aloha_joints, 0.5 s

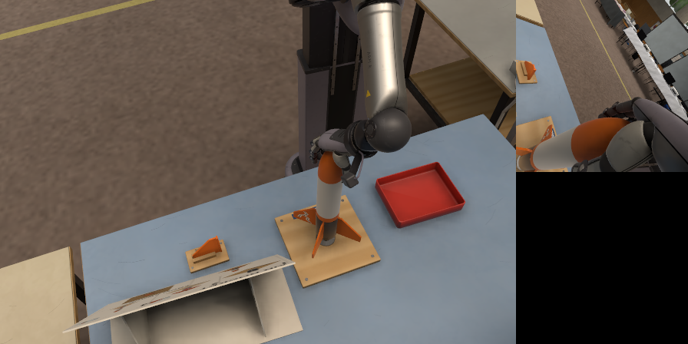R joints 130 -8 -14 72 -6 -89 144, 490 -233 1063, 0 0 -100, -85 -52 0, 63, tips 12 1 105, 17 77 106, 3 77 106, -10 77 102. Torso joints 834. Base. Camera 994 -426 1780, -60 6 -80, 21 97 -8
[2.261, -0.147, -0.239, 1.259, -0.105, -1.554, 2.506, 0.78, 0.012, 0.001, 0.105, 0.017, 0.077, 0.106, 0.003, 0.077, 0.106, -0.010, 0.077, 0.102, 0.834, 0.000, 0.000, 0.000]

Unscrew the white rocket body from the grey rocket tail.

[2.264, -0.145, -0.238, 1.264, -0.101, -1.551, 2.510, 0.68, 0.012, 0.005, 0.105, 0.017, 0.074, 0.106, 0.003, 0.072, 0.106, -0.010, 0.073, 0.102, 0.834, 0.000, 0.000, 0.000]
